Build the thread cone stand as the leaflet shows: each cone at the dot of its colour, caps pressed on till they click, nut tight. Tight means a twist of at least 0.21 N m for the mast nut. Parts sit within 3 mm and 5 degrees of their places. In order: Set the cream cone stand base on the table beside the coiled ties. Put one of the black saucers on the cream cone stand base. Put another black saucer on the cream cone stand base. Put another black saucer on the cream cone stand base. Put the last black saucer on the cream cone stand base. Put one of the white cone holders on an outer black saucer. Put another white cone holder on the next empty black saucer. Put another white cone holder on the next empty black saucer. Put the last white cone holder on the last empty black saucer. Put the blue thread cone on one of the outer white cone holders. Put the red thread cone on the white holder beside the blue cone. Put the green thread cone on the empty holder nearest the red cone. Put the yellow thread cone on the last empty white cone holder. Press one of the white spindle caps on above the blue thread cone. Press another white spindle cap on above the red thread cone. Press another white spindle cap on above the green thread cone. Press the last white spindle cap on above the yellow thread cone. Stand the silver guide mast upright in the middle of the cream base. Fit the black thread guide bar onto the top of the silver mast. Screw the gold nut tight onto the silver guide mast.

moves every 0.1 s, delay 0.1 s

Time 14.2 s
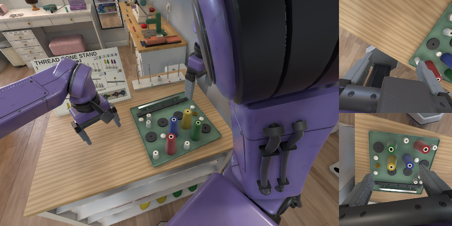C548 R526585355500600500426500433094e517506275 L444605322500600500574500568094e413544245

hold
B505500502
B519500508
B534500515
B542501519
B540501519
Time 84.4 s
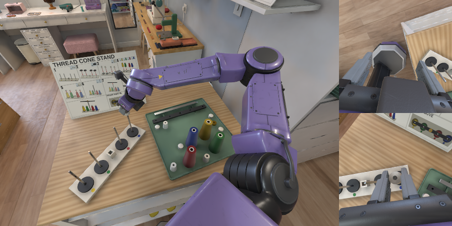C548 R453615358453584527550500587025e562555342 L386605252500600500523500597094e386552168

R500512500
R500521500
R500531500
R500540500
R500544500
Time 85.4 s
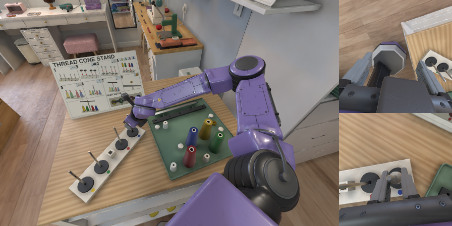C548 R453642358453584527550500587025e556563345 L386605252500600500523500597094e386552168

R500516500
R500507500
hold
hold
hold
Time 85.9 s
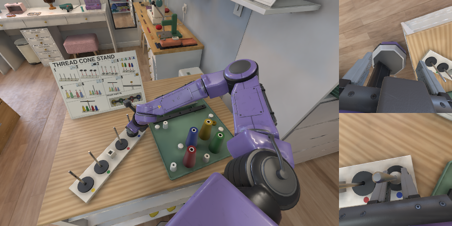C548 R453649358453584527550500587025e554566346 L386605252500600500523500597094e386552168

R500501500500500500510
R500501500500500500509
R501499499
R506490496
R513481493
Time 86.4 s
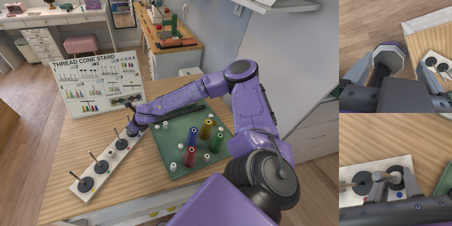C548 R453649358453584527550500587034e555566346 L386605252500600500523500597094e386552168

R524473493
R535471494500499501504
R544480503501500501500
R549492512501500502500
R551504520501500503500
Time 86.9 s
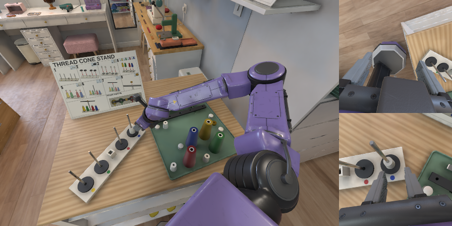C548 R466639357452583528550500587038e570565341 L386605252500600500523500597094e386552168

R551509523502500503505
R550511524502500503500
R548511522502500503500
R538509518
R527506512501500501500
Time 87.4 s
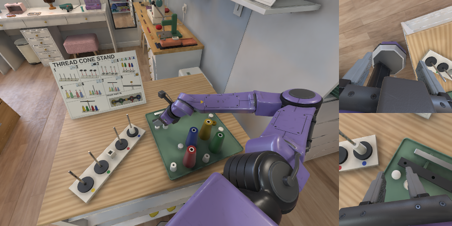C548 R488642366447580530549500587043e593577327 L386605252500600500523500597094e386552168

R515503507
R508502504
hold
hold
hold
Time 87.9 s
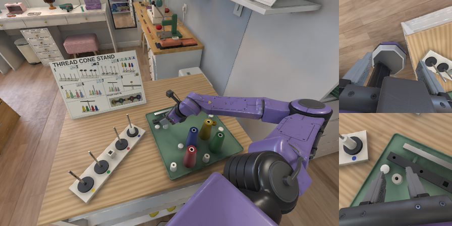C548 R494643369447579530549500587043e598582320 L386605252500600500523500597094e386552168

R500510500
R499520499
R500525499
R500523500
R500515500
hold
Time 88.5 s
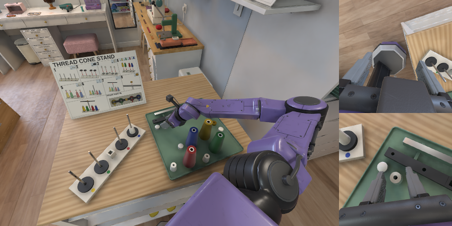C548 R494651369447579530549500587043e597580323 L386605252500600500523500597094e386552168

R500502500
hold
hold
R500500500500500501460
R500500499500500501460
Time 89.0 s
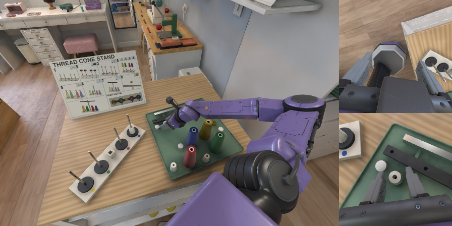C548 R494653369447579530549500587043e596580323 L386605252500600500523500597094e386552168

R500500499500500500466
hold
R500498500
R498488499
R494476497
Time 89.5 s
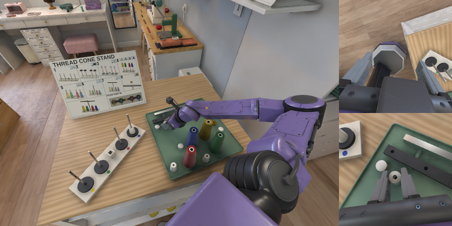C548 R494652369447579530549500587025e596580323 L386605252500600500523500597094e386552168

R482467490
R469465482
R459465478
R455467475
R454467475
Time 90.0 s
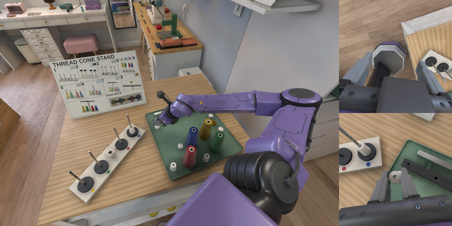C548 R483639363447579530549500587025e593577327 L386605252500600500523500597094e386552168

R455468474
R455468474e460471524
R455467474e457473521
R454468474
R454468474
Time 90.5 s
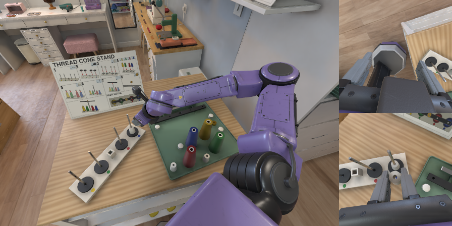C548 R463624351447579530549500587025e576564338 L386605252499600500523500597094e386552168

R455468474
R457470476
R468482482
R480496488500500501500
R491504494
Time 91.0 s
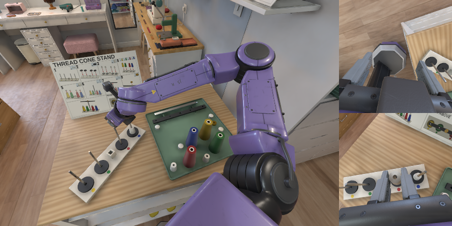C548 R445613342447579530549500587025e555552343 L386605252500600500523500597094e387552168

R496505498
hold
hold
hold
hold
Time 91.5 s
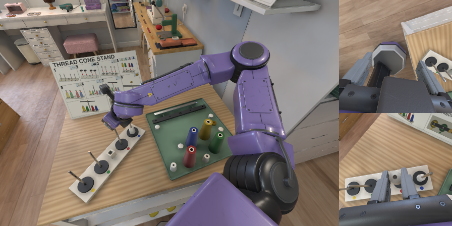C548 R443614341446579530549500587025e552552343 L386605252500600500523500597094e386552168

hold
R500503500
R500506501
R500509500
R500512500
R500521500
R500532500
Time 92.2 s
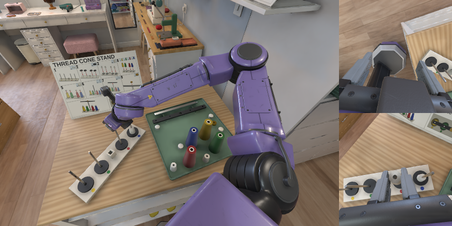C548 R443617341446579530549500587025e551553344 L386605252500600500523500597094e386552168

R500540500
R501544500
R501545500
R501544500
R500540500
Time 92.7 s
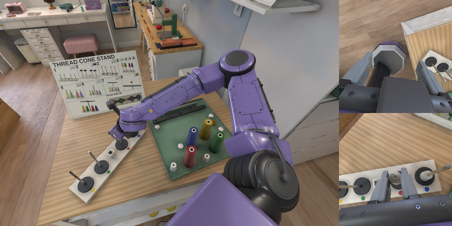C548 R443634341447579530549500587025e548560346 L386605252500600500523500597094e386552168

R500535500
R500525500
R500516500
hold
R501503500
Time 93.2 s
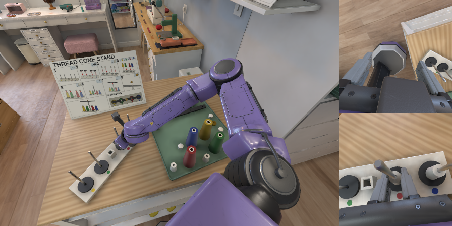C548 R443648341447579530549500587025e544566347 L386605252500600500523500597094e386552168

hold
hold
R500501500
R500501500500500500510
R500501500500500500509
hold
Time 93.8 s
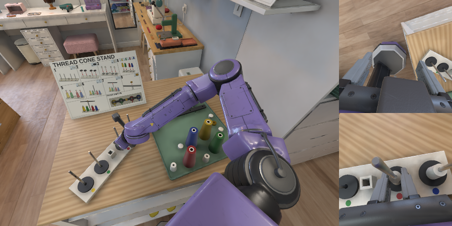C548 R443649341446579531549500587035e544567347 L386605252500600500523500597094e386552168

hold
R501498499
R507490496
R514480493500501500500
R525473493500505500500
R534472497500510499504
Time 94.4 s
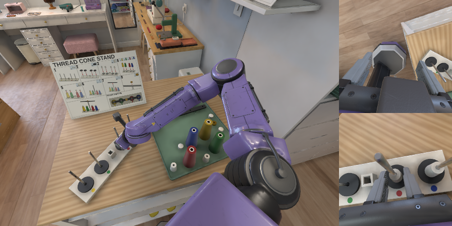C548 R445646339446579531549500587034e546565346 L386605252500600500523500597094e387552168

R537482504500515499500
R535494511500518500503
R532505517500521500500
R531509519500521500500
R530510519500521499500
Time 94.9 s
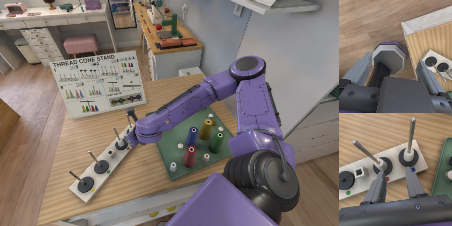C548 R460639342454579541567500574041e558563345 L386605252500600500523500597094e386552168

R528510517500520499503
R523508514500517500500
R516506510500512500500
R509503506500507500500
R505502503
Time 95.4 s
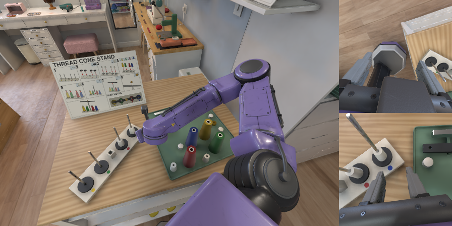C548 R471643349467579552585500553044e562565344 L386605252500600500523500597094e386552168

hold
hold
hold
B499500500
B492500500
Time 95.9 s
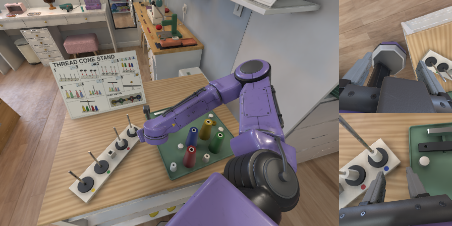C548 R472644350469579553586500551044e562565344 L386605252500600500523500597094e386552168

B480500500
B465500497
B453501493
B445501493
B442501495
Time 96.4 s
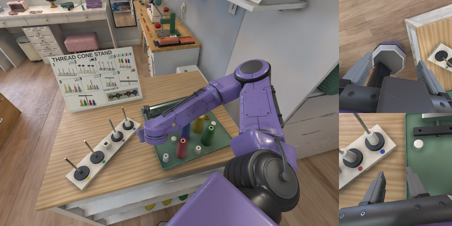C548 R472644350469579553586500551044e560565346 L386605252500600500523500597094e385552170

R500500500500501500500 B442501496
B447501496
B455501497
R499501501 B467501498
B481501499
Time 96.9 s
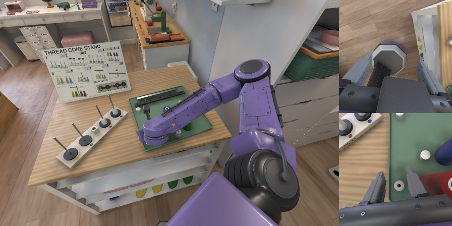C548 R472643350469579553586500550044e560565346 L385605252499600500523500597094e384552170

hold
hold
hold
hold
hold
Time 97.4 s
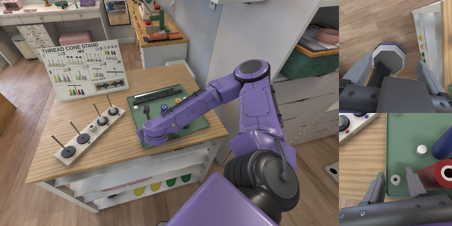C548 R472644349469579553586500550044e562565344 L386605252500600500523500597094e387552168

hold
hold
hold
hold
hold
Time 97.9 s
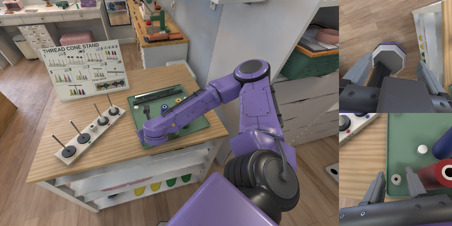C548 R472644350469579553586500550044e562565344 L386605252500600500523500597094e387552168

R500510499 B500500500
R499520498
R498526498
R499523499
R500515500
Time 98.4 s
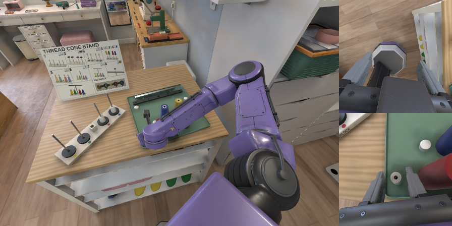C548 R472650349469579553587500550044e559567345 L386605252500600500523500597094e386552168

hold
hold
hold
R500500500500500500460
R500500500500500500460
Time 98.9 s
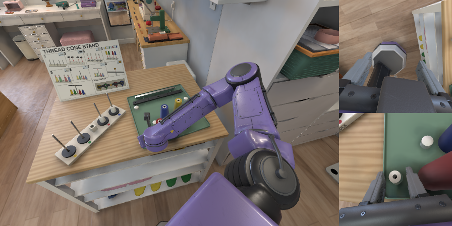C548 R472653349469579553586500550041e557568345 L386605252500600500523500597094e386552168

R500500500500500500474
hold
R499498500
R497487500
R491475500500498500500
R476469499500495500500
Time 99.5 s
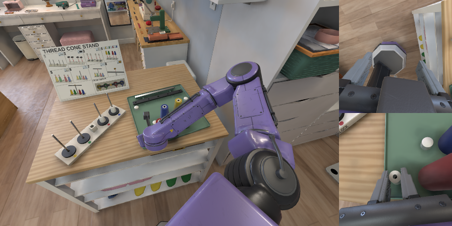C548 R471651349469579553586500550024e557568345 L386605252500600500523500597094e386552168

R459468499500492500500
R447470500500490500500
R442471500500489500500
R441472499500488500500
R442471499500488501500
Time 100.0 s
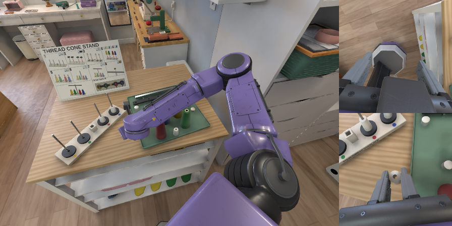C548 R452637349463579549579499561024e548561346 L386605252500600500523500597094e387552168

R442471499500488501500
R442471500500488501500
R441472500500488500500
R441472500500488500500
R442472499500488501500
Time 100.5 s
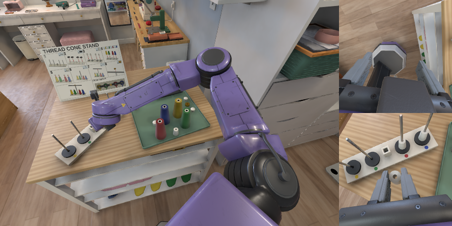C548 R426625349455579541567499574024e531557344 L386605252499600500523500597094e386552168

R442472499500488501500
R443472499500488501500
R446474500500489501500
R459486500500491501500
R474499500
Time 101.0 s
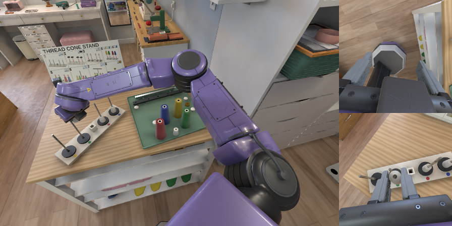C548 R401613348448579532553500585024e513556338 L386605252500600500523500597094e386552168

R487505501
R495505502
R499502502501499500500
hold
hold
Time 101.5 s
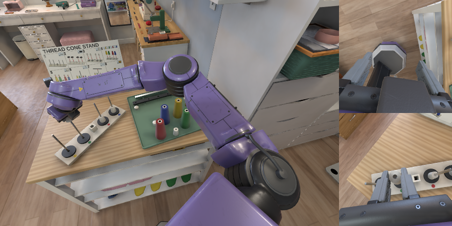C548 R396614348447579531550500587024e508558336 L386605252500600500523500597094e386552168

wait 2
R500500500
R500502500
R500505500
R500508500
R500510500
R500516500
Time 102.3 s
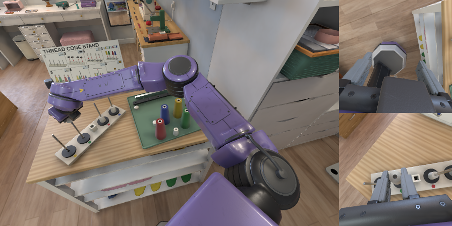C548 R396616349447579531550500587024e508559336 L386605252500600500523500597094e386552168

R500526500
R500536500
R500542500
R500544500
R500545500
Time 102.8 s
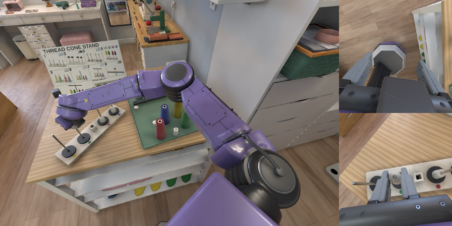C548 R396628349447579531550500587024e506564337 L386605252500600500523500597094e386552168

R500543500
R500538500
R500530500
R500520500
R500511500
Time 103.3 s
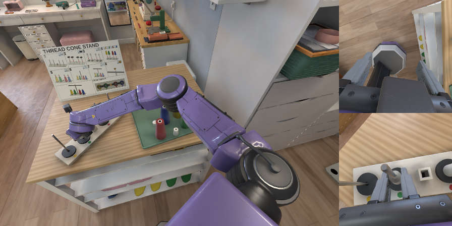C548 R395646348447579531549500587024e504573336 L386605252500600500523500597094e386552168

hold
hold
hold
R500501500500500500510
R500501500500500500509
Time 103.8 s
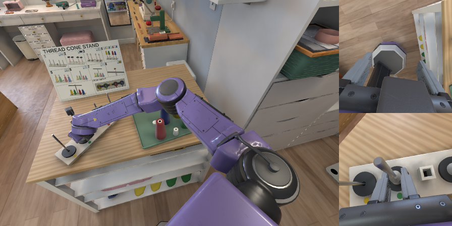C548 R395648349447579531550500587024e503575335 L386605252500600500523500597094e386552168

hold
hold
R502497499
R509488496
R519478493
R536474495
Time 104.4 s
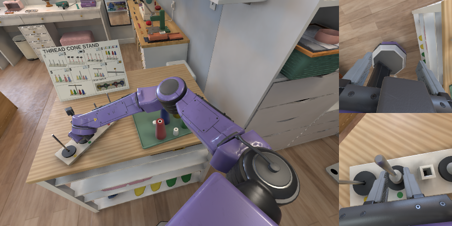C548 R396647348447579531549500587033e504574336 L386605252500600500523500597094e387552168

R552475499499500500503
R562480504
R566484507
R567487508
R567488508
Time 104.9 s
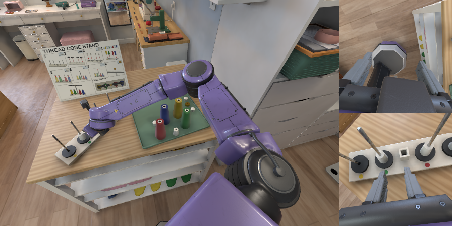C548 R418637348446579530549500587036e525565344 L386605252500600500523500597094e386552168

R567488507
R568488508500500499503
R568488508
R568488508500500499504
R567488508
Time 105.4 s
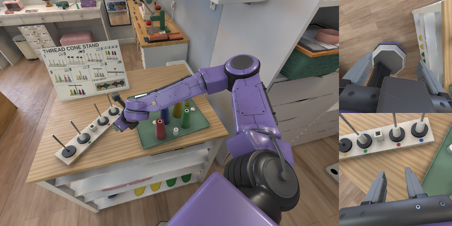C548 R447632352446579531549500587039e556562345 L386605252500600500523500597094e386552168

R567488508
R567488507
R567488507
R567488507500500500503e561543443
R566491507e553542437
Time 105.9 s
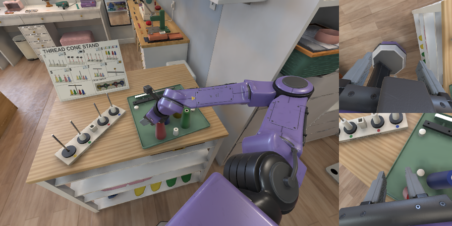C548 R477626355446579531549500587040e589573330 L386605252500600500523500597094e386552168

R566500508e542536435
R562512508e532531437
R547533506
R530549504
R514549502
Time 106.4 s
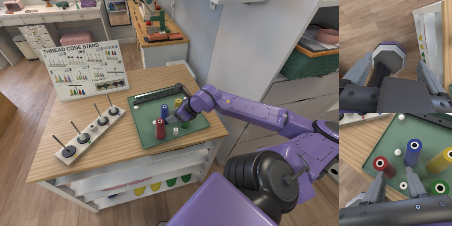C548 R503628359446578531549500587043e607589304 L386605252500600500523500597094e386552168

R506538501
R502523500
R501512499
hold
hold
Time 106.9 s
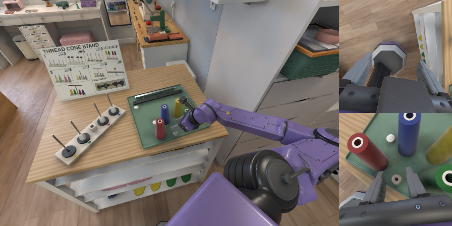C548 R507643359446579531549500587043e609590300 L386605252500600500523500597094e386552168

hold
R499511500
R499520499
R500526499
R500523499
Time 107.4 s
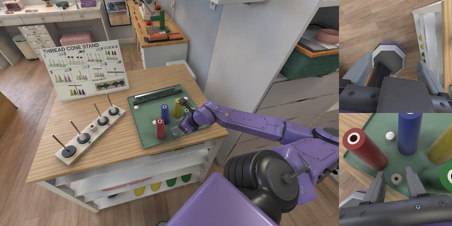C548 R507647359446579531549500587043e608590301 L386605252500600500523500597094e386552168

R500515500
R500507500
hold
hold
R500500500500501500460
